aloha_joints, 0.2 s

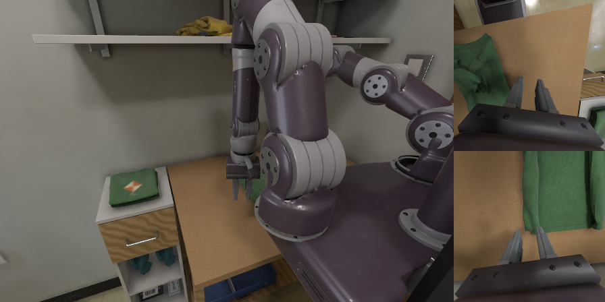R joints -9 62 1 76 0 41 9, 556 -112 867, 0 0 -100, 0 100 0, 31. L joints -3 23 16 140 -1 1 -16, 291 179 911, 0 0 -100, 34 94 0, 27. Torso joints 732. Base. Camera -170 399 1322, 83 -31 -46, -35 -94 0
[-0.044, 0.394, 0.280, 2.441, -0.014, 0.023, -0.284, 0.28, -0.155, 1.077, 0.015, 1.330, -0.001, 0.722, 0.159, 0.33, 0.732, 0.000, 0.000, 0.000]

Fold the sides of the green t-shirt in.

[-0.044, 0.390, 0.278, 2.444, -0.015, 0.025, -0.283, 0.28, -0.136, 1.125, 0.024, 1.296, 0.007, 0.699, 0.156, 0.36, 0.731, 0.000, 0.000, 0.000]
